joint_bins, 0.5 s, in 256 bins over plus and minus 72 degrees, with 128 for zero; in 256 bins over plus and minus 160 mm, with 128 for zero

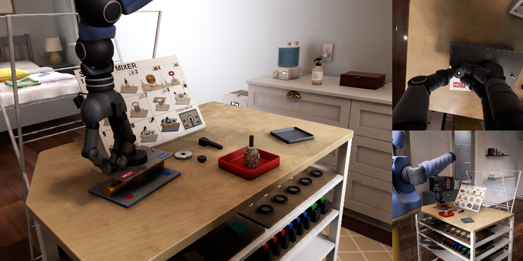R joints 105 -4 -122 77 -62 22 -96, 791 183 91, 1 -2 -100, -3 -100 2, 11, tips 0 -17 176, 15 16 178, -15 17 177. Torso joints 742. Camera 233 694 420, 50 -80 -33, -85 -52 -4

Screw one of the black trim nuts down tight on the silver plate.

121 131 139 124 116 122 208 0 128 128 128 128 128 128 128 128 128 129
